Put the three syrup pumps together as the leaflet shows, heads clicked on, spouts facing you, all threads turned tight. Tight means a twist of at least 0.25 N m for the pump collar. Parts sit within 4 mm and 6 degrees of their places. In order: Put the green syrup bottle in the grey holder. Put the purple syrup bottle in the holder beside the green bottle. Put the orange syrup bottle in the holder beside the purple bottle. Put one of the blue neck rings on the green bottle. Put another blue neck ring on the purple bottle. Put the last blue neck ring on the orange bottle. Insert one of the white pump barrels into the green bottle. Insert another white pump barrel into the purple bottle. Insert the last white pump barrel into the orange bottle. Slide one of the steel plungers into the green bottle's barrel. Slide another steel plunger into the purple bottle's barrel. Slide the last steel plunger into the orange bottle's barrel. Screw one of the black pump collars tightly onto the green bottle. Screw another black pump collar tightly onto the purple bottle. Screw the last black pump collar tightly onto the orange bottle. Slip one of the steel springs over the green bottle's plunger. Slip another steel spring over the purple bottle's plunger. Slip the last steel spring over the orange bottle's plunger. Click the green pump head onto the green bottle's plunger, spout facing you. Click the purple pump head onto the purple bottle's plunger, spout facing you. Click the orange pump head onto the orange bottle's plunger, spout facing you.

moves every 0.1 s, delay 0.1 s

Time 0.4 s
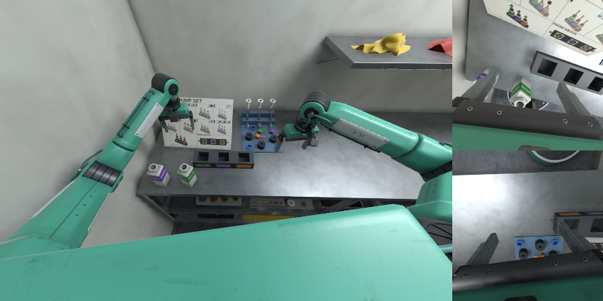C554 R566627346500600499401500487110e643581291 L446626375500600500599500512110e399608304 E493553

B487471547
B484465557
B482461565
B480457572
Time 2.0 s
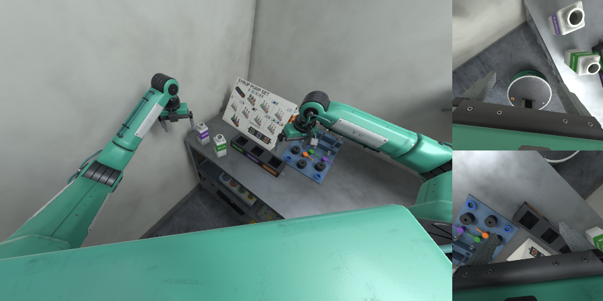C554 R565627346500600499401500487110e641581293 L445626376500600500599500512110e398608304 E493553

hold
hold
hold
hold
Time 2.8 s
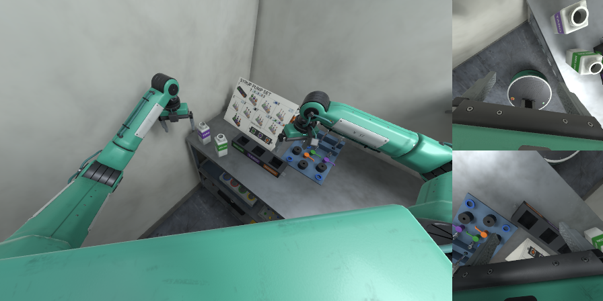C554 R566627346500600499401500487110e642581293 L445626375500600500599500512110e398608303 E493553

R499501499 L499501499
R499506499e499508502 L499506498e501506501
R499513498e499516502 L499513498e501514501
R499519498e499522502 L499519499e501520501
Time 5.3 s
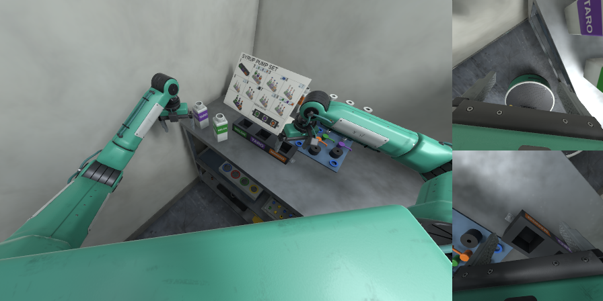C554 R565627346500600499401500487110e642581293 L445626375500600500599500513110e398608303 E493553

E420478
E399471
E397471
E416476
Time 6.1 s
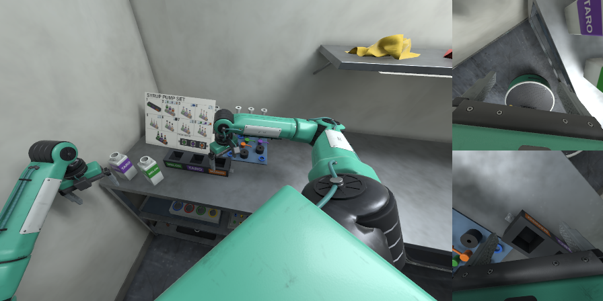C545 R495630362500600499423500437110e588584357 L378629324500600500578500563110e376611237 E461544

hold
hold
hold
R492492498500502500500 L501499494
R482484497500506500500 L503499488e495500491
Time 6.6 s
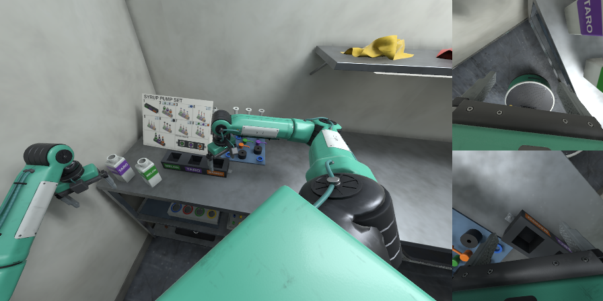C545 R494630362500600499423500436110e587584358 L377629322500600500577500564110e376611236 E460544

R466478496500511500500 L505500479e490500482
R452477496500515500497e447504518 L507500471e487500476
R443479495500518500500e439492520 L510500464e485500469
R440481494501522500492e439481519 L512499458e482496464
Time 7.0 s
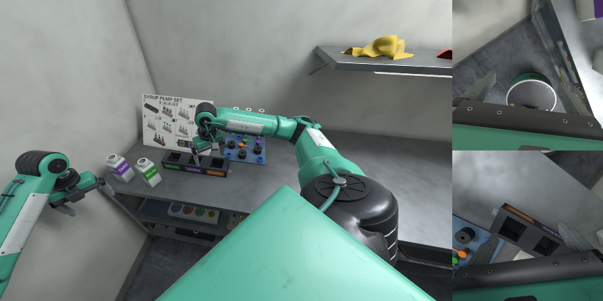C545 R478621361500600499413500451107e572586363 L379629313500600501577500564110e372611229 E460544

R440483494501525500500e440476515 L513499454e477487458
R440485495500528501490e439481509 L514499451e475479455
R439488495500531501500e438490503 L514499450e474472453
R439492495500532501493e439487499 L514499451e477468455
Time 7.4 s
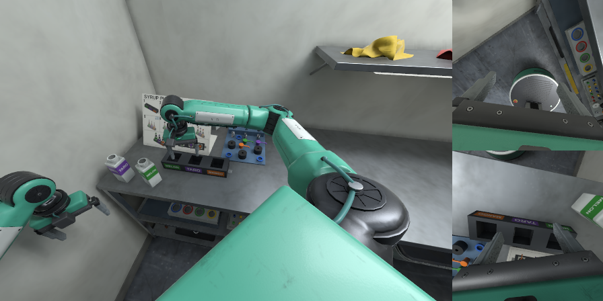C545 R452615359500600499401500487089e547578370 L385629294499600501577500564110e363607211 E460544

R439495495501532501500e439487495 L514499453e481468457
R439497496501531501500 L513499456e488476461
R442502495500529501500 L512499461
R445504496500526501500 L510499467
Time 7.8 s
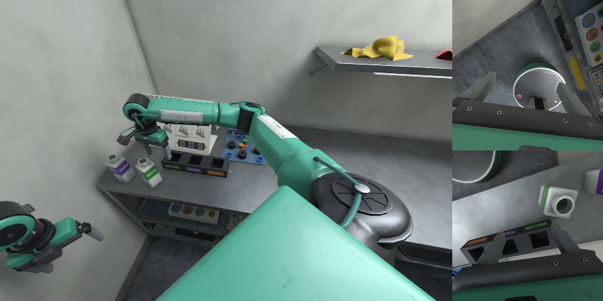C545 R426613357500600500406500533082e521573368 L391630275499600501577500563110e355595193 E460544

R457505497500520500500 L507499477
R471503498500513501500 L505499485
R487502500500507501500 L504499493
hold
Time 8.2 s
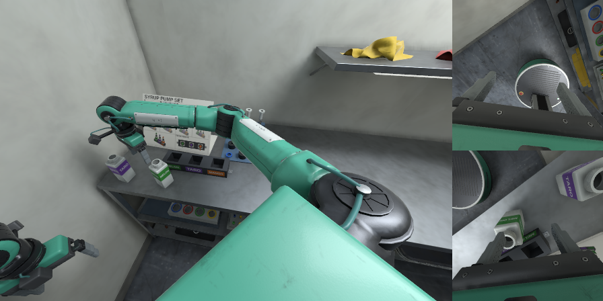C545 R410615356501600500417501556082e503573362 L393630267500600501577500563110e356593183 E460544

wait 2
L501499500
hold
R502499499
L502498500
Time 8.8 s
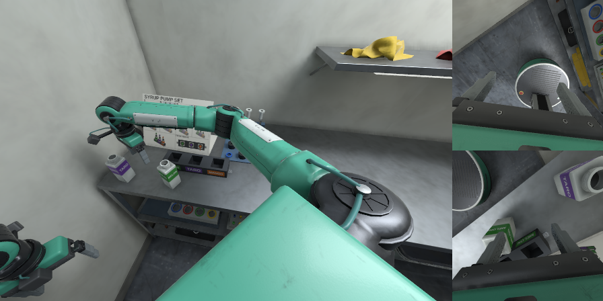C545 R409615356500600500418500557082e502573361 L393630266500600501577500563110e355593183 E460544

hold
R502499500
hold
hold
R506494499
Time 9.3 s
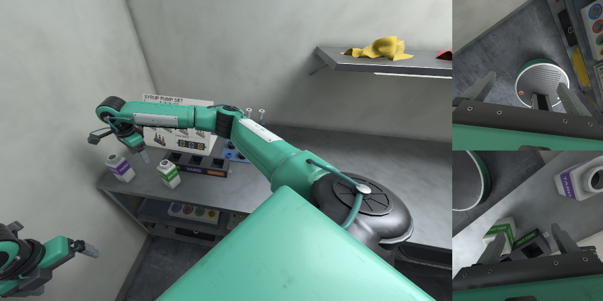C545 R409615356500600500418500557082e502573361 L393629266500600501577500563110e355593183 E460544

R512490498
R524492497
R535499496
R544503496
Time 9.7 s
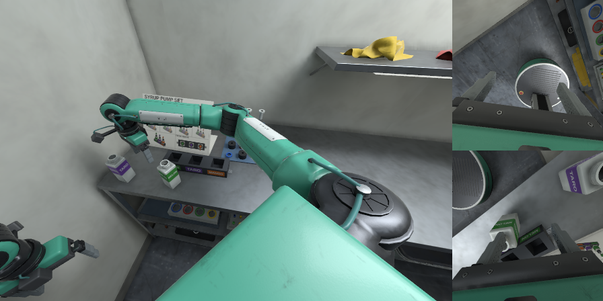C545 R416613355500600500418500557082e507573363 L393629266500600501577500563110e355593183 E460544

R545504495
R536503496
R525503497
R513501498500500499500
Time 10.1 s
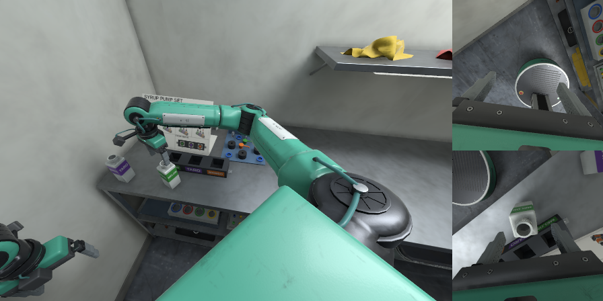C545 R432614354500600500418500557082e522575368 L393629266500600501577500564110e355593183 E460544

hold
hold
hold
R501509499
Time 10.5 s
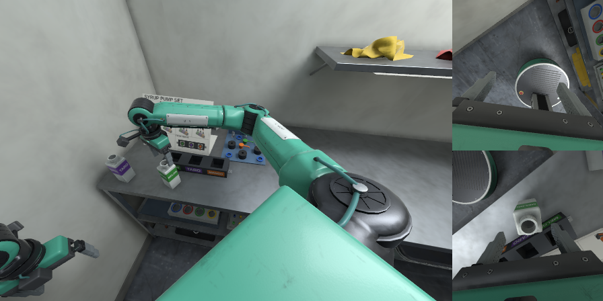C545 R434615354501600500418500557082e525576368 L393629266500600500577500564110e355593183 E460544

R501519500
R500526500
R500528500
R501529499
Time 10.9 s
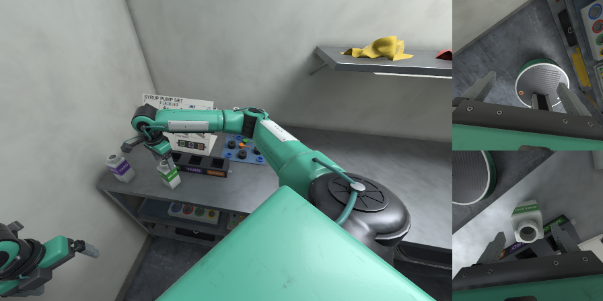C545 R433623354501600500418501557082e525579368 L393629266500600501577500563110e355593183 E460544

R501526500
R501518500
R501510499
R501503499
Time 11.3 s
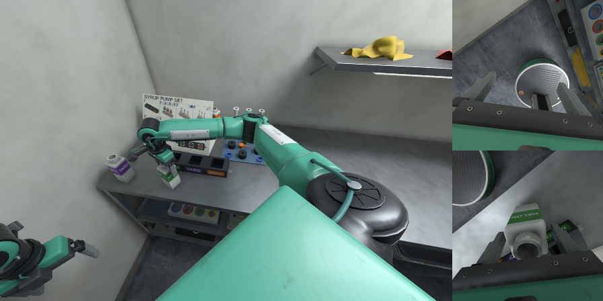C545 R433633354501600500418501557082e526584366 L393629266500600501577500564110e355593183 E460544

hold
R501499500500500500472
hold
hold
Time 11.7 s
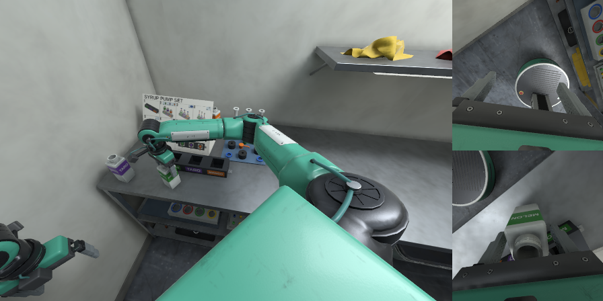C545 R433634354501600500418501557068e526584366 L393629266500600501577500564110e355593183 E460544

hold
hold
R501498499500500500496
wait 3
R501489500
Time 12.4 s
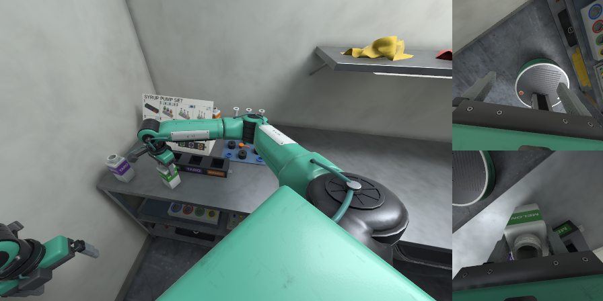C545 R434633354501600500418501557058e526584366 L393629266500600501577500564110e355593183 E460544

R501476501
R501464505500498501500
R500459510500496500500
R499465520500492500500
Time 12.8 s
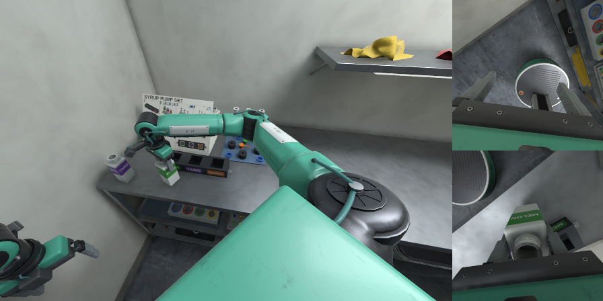C545 R434625355500600500417500556058e526580367 L393629266500600501577500564110e355593183 E460544

R498476528500489500500
R498483541500483500500
R497486549501479500500
R497493547501481501500
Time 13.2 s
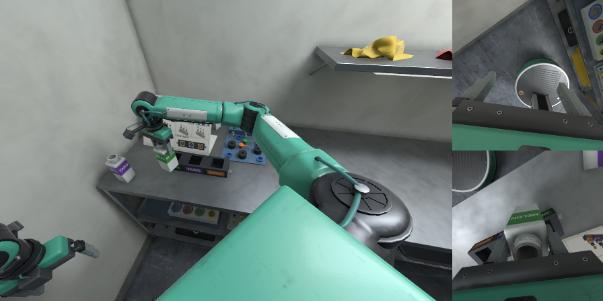C545 R432613367501600500409501541058e525573369 L393629266500600501577500564110e355593183 E460544

R497500539501484501500
R499507525501490500500
R500512512501495500500
R501509503
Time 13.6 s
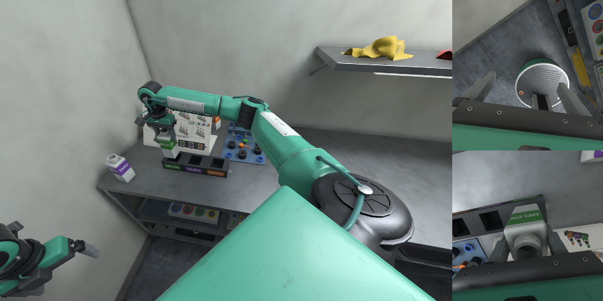C545 R431613383500600500402500519058e523570369 L393629266500600501577500563110e355593183 E460544

hold
hold
R501499499
R501500499
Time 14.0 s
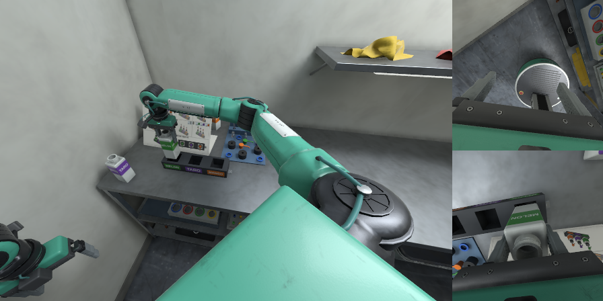C545 R431616384500600501402500518058e523571369 L393629266500600501577500563110e355593183 E460544

R502503499
R502506499
R502508499
R502508499500500499500
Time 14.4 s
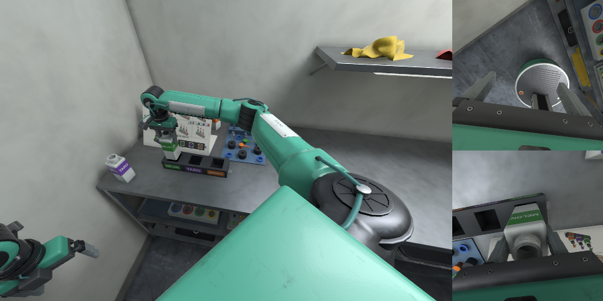C545 R431618384500600501402500518058e523571369 L393629266500600501577500564110e355593183 E460544

R502510499
R501513499
R501520500
R501526500
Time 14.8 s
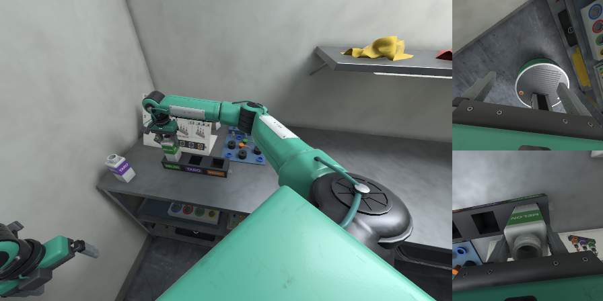C545 R431623384501600501402501518058e523574368 L393629266500600501577500564110e355593183 E460544

R501524500
R501516499
R501506499
hold
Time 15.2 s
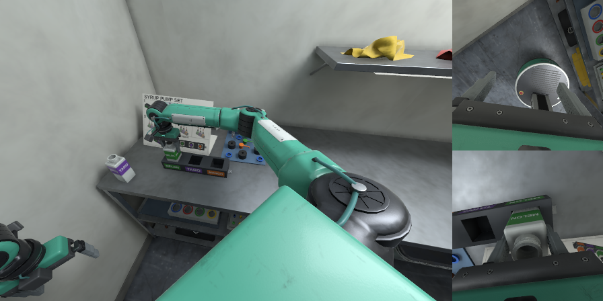C545 R431632384501600500402501518058e523578367 L393629266500600500577500564110e355593183 E460544

hold
R501500499500500500524
hold
hold
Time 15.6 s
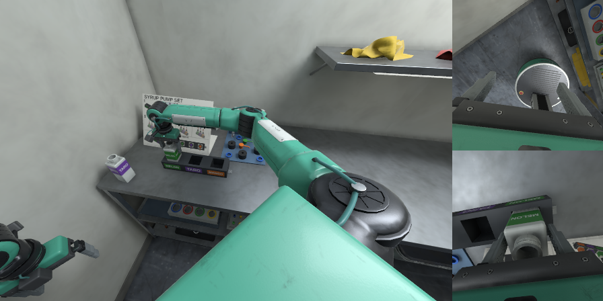C545 R431632384501600501402501518080e523578367 L393629266500600501577500564110e355593183 E460544

hold
R501492499
R501481499
R501471500
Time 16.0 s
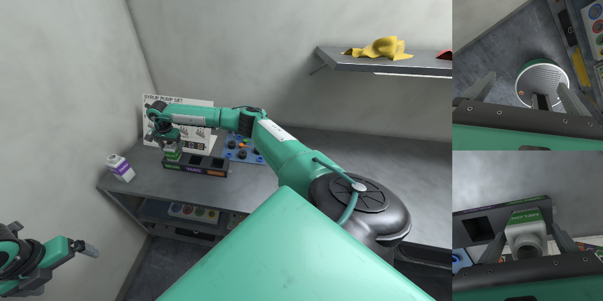C545 R431631384501600501402501518082e523578367 L393629266500600500577500564110e355593183 E460544

R501465500
R498466497
R493472491500501500500
R481482481500504500500
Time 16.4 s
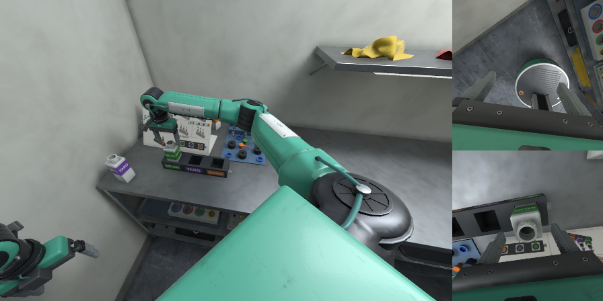C545 R430617383501600501402501518082e523572368 L393629266500600501577500563110e355593183 E460544

R467489467500507500500
R458496458499510501500
R455501455500513501500e454508482
R460503460500513501500e458506482
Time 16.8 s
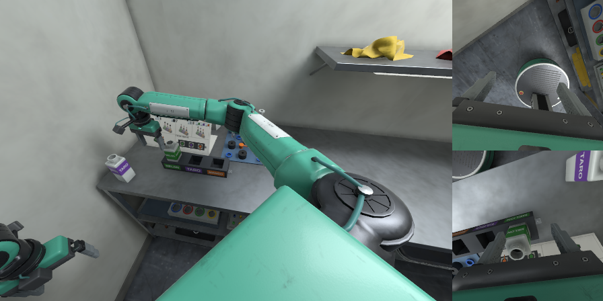C545 R416614369500600500404500530082e511570365 L393629266500600500577500564110e355593183 E460544

R471502470500510500500e468504484
R484499482500507501500e480501490
R494500492
hold
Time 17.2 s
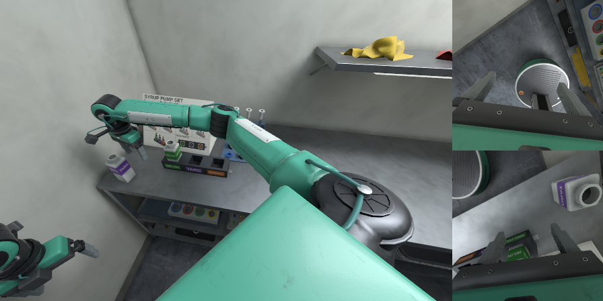C545 R405614358500600500409500542082e498572359 L393629266500600501577500564110e355593183 E460544

R502499500
hold
B504500502
B514501509
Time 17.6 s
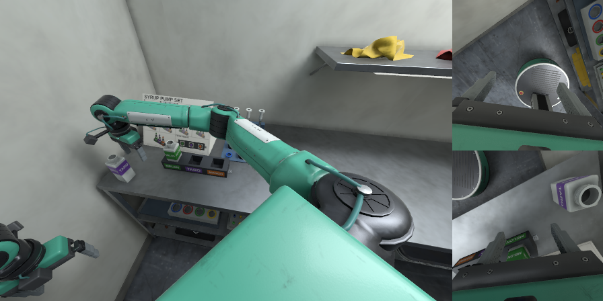C545 R404615358500600500409500542082e498572359 L393629266500600501577500563110e355593183 E460544

B527502519
B536503526
B541504528
B538504525
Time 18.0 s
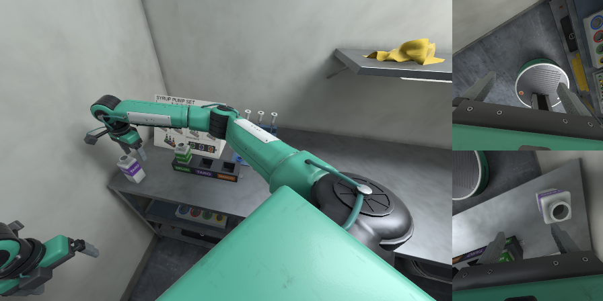C545 R404615359500600500409500542082e500572358 L393630267500600500577500564110e356593184 E460544

R503497498500500500500 B529502520
B515501511
hold
hold
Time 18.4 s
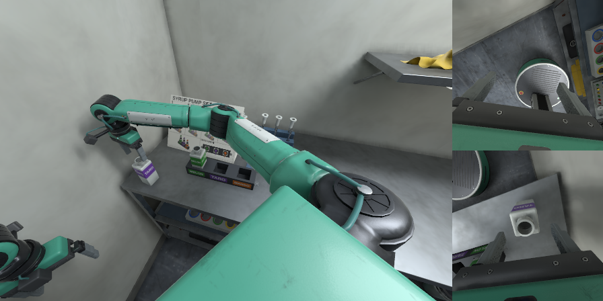C545 R405615358500600500409500542082e500571358 L394629266500600500577500563110e357593182 E460544

hold
hold
hold
hold
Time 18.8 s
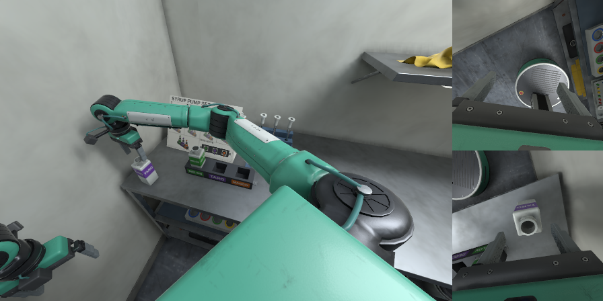C545 R404615358500600500409500542082e498572359 L393629266500600501577500564110e355593183 E460544

hold
hold
hold
hold
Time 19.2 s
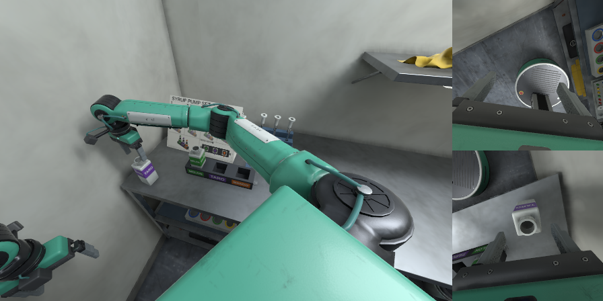C545 R404615358500600500409500542082e498572359 L393629266500600501577500563110e355593183 E460544

R501509500
R502519499
R503526499
R502528500500499500500
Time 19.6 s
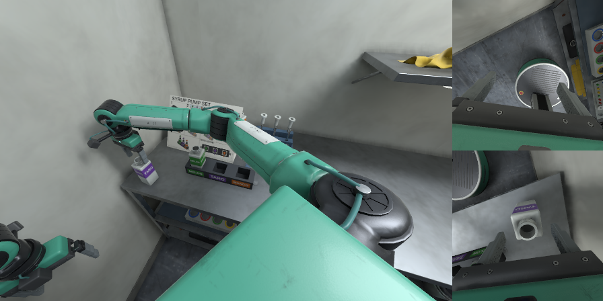C545 R405620358500600500409500542082e498574359 L393629266500600501577500564110e355593183 E460544

R502529500
R501526500
R502518500
R502509499
